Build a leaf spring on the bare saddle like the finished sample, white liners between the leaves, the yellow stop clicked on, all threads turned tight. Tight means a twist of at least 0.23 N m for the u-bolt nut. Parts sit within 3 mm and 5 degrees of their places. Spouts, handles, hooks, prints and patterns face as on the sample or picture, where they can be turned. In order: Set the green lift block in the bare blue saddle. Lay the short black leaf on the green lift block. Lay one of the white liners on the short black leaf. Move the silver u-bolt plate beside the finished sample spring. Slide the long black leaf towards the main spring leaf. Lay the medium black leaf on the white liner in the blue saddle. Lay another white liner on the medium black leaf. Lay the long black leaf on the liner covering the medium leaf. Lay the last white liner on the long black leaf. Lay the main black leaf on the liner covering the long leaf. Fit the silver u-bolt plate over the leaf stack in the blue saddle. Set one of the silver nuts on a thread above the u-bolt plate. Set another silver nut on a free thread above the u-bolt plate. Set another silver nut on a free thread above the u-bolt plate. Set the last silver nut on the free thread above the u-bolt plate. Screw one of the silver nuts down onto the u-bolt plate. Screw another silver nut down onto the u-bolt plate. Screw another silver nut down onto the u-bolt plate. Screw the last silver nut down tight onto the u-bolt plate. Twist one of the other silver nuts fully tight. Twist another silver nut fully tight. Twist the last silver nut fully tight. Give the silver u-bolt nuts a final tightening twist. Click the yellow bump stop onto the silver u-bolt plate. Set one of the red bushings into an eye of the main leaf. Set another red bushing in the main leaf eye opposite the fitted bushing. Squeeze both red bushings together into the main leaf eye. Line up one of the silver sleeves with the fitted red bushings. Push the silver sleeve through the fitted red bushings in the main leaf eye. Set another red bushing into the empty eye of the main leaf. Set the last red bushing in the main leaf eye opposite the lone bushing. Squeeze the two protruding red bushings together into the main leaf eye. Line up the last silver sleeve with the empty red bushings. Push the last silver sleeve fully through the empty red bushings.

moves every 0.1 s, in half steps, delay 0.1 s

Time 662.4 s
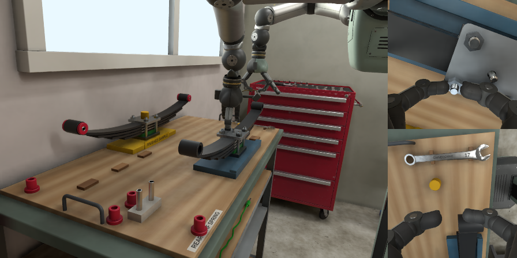C515 R567536570500600500591500458023t500479628i523598633m500520631r477602629e629436598 L530559490502599511482512402012t500518628i523400631m500489630r477402634e512461415

L503500497502516499500t500478486i500507505m500530475r500506504
L503500497500530500500i500507505r500507504
L504500498500536500500i500506504r500507504
L504500498500538500500i500507504m500531474r500507504
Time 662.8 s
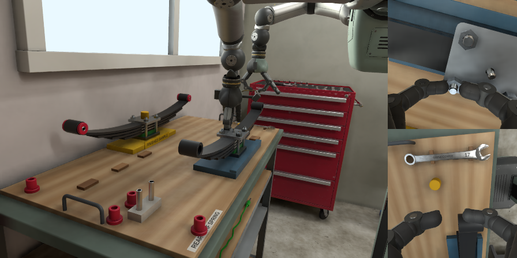C515 R567536570500600500591500458023t500479628i523598633m500520631r477602629e629436598 L530558490504599511468512406011t500517628i523408638m500488630r477410639e512461415

L504502498500538500500i500506504r500507504
L504502498500536500500i500506503r500507504
L504500498500536500500i500505503r500507503e499490512
L504500498502536499500
